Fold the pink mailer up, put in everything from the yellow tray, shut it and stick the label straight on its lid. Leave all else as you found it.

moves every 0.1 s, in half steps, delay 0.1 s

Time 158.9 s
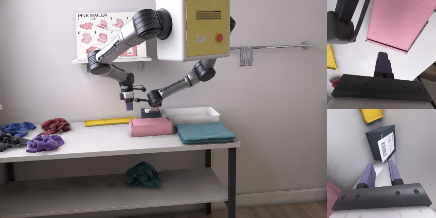C512 R480619823488547587496412547034e557559791 L447612784503600504522504403000e425535709

R495504513517502498500 L479496528490520507500
hold
hold
hold
hold
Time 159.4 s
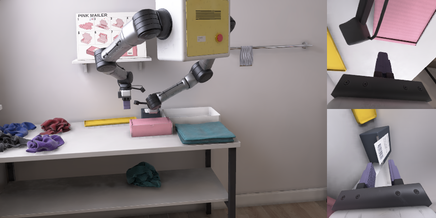C512 R479620825490541591495409540034e554560789 L444611787500600500514500401000e429534713

hold
L500502500
hold
hold
L500500500
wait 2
R495522530
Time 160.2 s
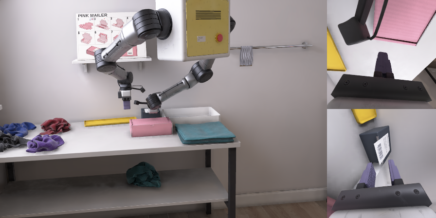C512 R479619825490541591495409540034e555560789 L444611787500600500514500401000e429534713

R492540555
R492532555
R493514537
R496504528
R498502524
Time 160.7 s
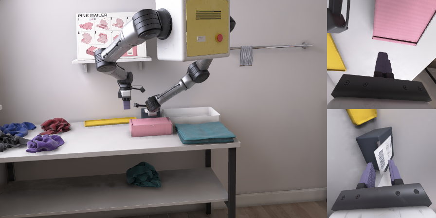C512 R478626836490541591495409540034e549560787 L444611787500600500514500401000e429534713

R498502516
hold
hold
R500500500500500500466
hold
hold
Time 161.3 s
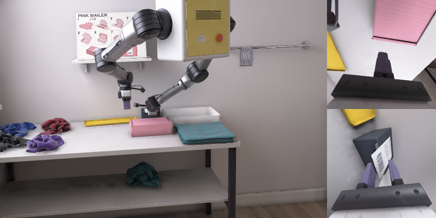C512 R477626838490541591495409540034e548560787 L444611787500600500514500401000e429534713

hold
hold
hold
hold
hold
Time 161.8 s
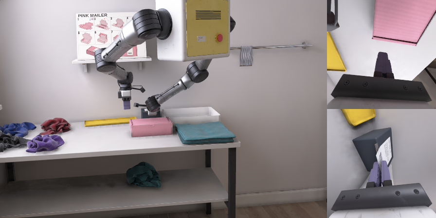C512 R477625838490540591495409540001e548559787 L444611787500600500514500401000e429534713

hold
hold
hold
R501496499
R500484500
R501464501e516480526
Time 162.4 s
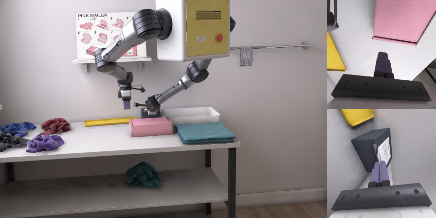C512 R477624838490540591495408540000e549559788 L444611787500600500514500401000e429534713

R500450497
R504438472
R506436439501500501500
R511454413507500502500
R511478398511500500500
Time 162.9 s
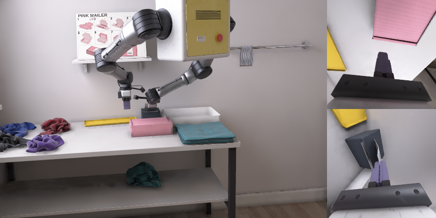C512 R478610830489540591496408540000e557556794 L444611787500600500514500401000e429534713

R510496391514498500500e499526476
R508500390516498502500e492528472
R508502390516498502500e488532464
R511504390516500502500e487532457
R511506390514500503500e487536452
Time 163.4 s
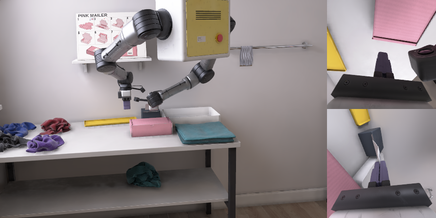C512 R481609802487528595496404528000e555563786 L444611787500600500514500401000e429534713

R510508391513498502500e497548436
R510516391e512560417
R510522400504500502500e518560409
R506516436e512538437
R503506477
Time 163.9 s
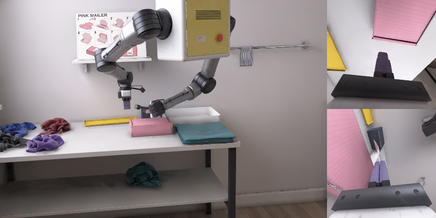C512 R484613775486521597497402521000e557576767 L444612787500600500514500401000e429534713

hold
hold
R499514499499500499500e505508487 L542510504
R500526497e509516472 L585518513
R504532496e512518464 L610522517501500501500
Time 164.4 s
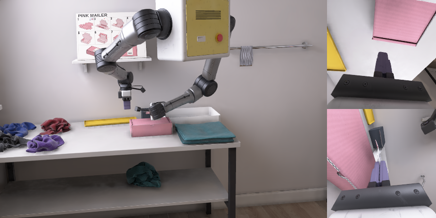C512 R483614774487521597497402521000e558578764 L449613788501600500514500401000e433535716

R503532494500498500500e512516464 L607520517
R497530494e505512473 L603520515
R500530494 L599524517500498500500
R502530496 L579542511
R502528493 L551560501
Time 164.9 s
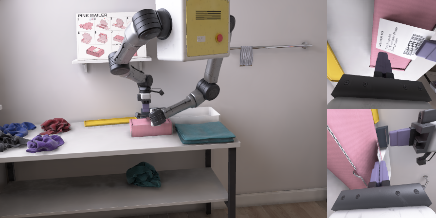C512 R484623773486521597497402520000e559581757 L477619793500600500515500401000e451541723

R499518493 L523554495
L507534499
L499520501
L499516501
L500512500
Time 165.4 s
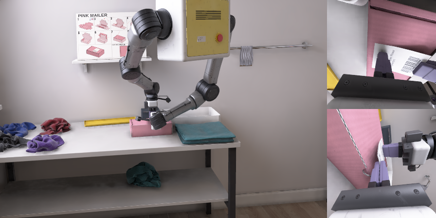C512 R484626772486521597497402521000e559581756 L481629792500600500515500401000e459545723

hold
hold
hold
R500496497500500500514
R500494497
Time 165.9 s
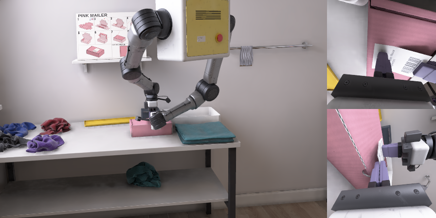C512 R484626772486521597497402521000e559581756 L481629793500600500515500401000e459545723

hold
hold
R502498496
hold
hold
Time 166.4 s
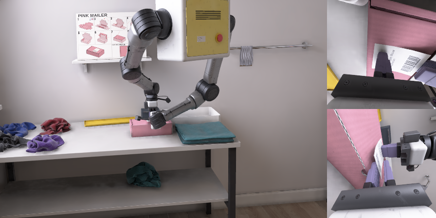C512 R484625772486521597497402521014e559581756 L481629793500600500515500401000e459545723

hold
R503496494
R503494486
R506492472e509506480
R507488458500500500540e515512464
R508486445500500500540e521518447
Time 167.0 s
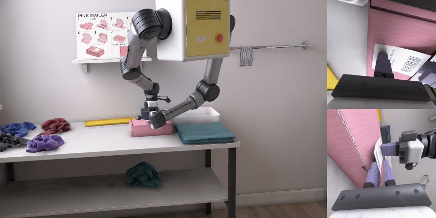C512 R485623768486521597497402521014e561582752 L481629793500600500515500401000e459545723

R509484437500500500540e524520436 L500508497
R510480430500500500540e525518427 L500496494e490492501
R510480430500500500540e525514427 L502484487e473488498
R507486452500500500540e514508451 L505482465e448492483
R503496483501500499535e506504480 L507490444e434500471
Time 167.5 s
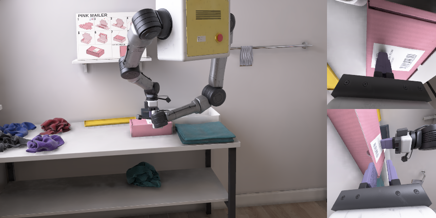C512 R487619751486522597497402521036e566586736 L482627791500600500515500401000e453544722

L505504453
L503516477
L503522494
R500500500 L501520499
hold
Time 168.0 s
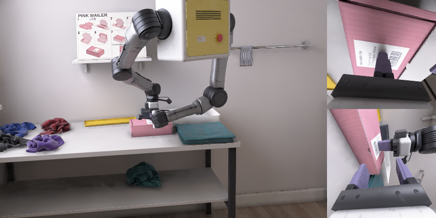C512 R487619750486521597496402521066e567587735 L483629783500600500515500401000e449546719

L499508499
L499496496
L500482489
L504480466
L507488446
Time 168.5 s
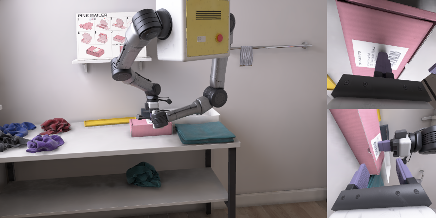C512 R487619750486521597496402521066e566587735 L483627781500600501515501401000e444545717

L506506451
L505516476
L502522496
L501522501
L499514499
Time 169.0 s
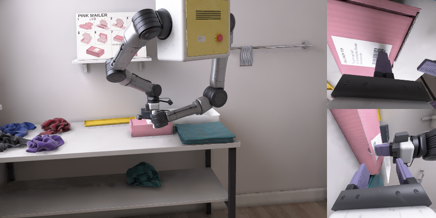C512 R487619750486521597496402521066e566587735 L484630774500600500515501401000e442547714

L499508499
L499492499
L499468499499500501540e483478505
L492434497500500500540e463460505
L479412495500500500540
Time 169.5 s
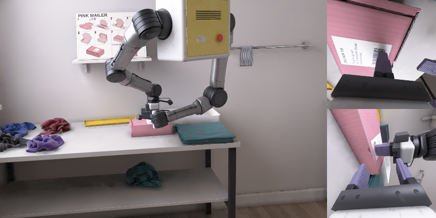C512 R487619750486521597496402521066e566587735 L484625773499600500515500401000e438543714

L448416486500500500540
L423430477499500499540
L407438472499500499540
L406440471500500500540
L409442471500500500540
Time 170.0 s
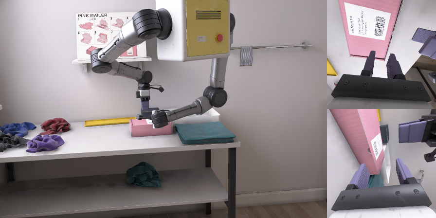C512 R487619750486521597496402521066e566587735 L467605768500600500515500401040e419531705

L414446471499500501540e442452453
L444466484499500501540
L479488495
hold
L503500500
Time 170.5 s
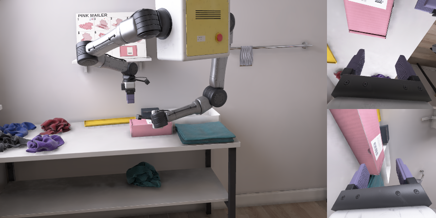C512 R487619750486521597496402521066e566586735 L453596764499600500515500401085e411524698

hold
R500500500
hold
R500500497
hold
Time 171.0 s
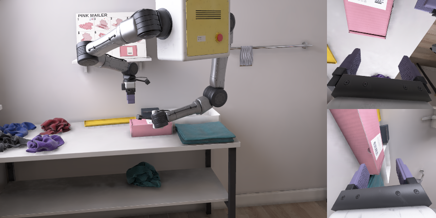C512 R487619750486521597496402521066e566586735 L453596764499600500515500401093e411524698

hold
hold
hold
hold
hold
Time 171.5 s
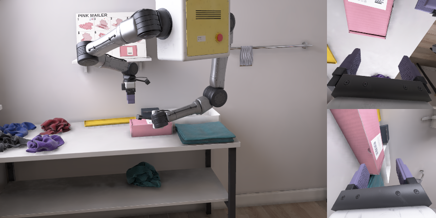C512 R487619750486521597496402521066e566586735 L453596764499600500515500401093e411524698

hold
hold
hold
hold
hold
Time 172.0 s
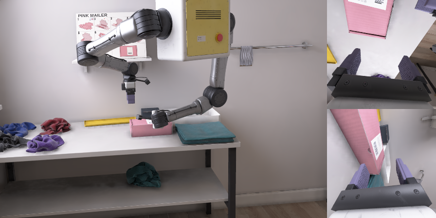C512 R487619750486521597496402521066e566586735 L453596764499600500515500401093e411524698

done
